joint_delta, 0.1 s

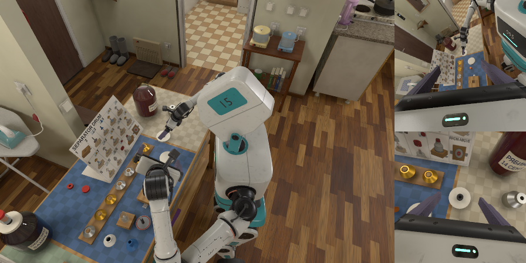R joints 33 82 -47 130 -132 70 68, 442 -381 83, 49 -14 -86, -27 -96 0, 119. L joints 96 46 -34 106 -58 93 -32, 355 98 516, 15 -78 -61, -89 17 -43, 128. Torso joints 398. Camera 197 592 1269, 3 -63 -77, -100 -4 0

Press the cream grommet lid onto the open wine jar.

R495494496498483501510500
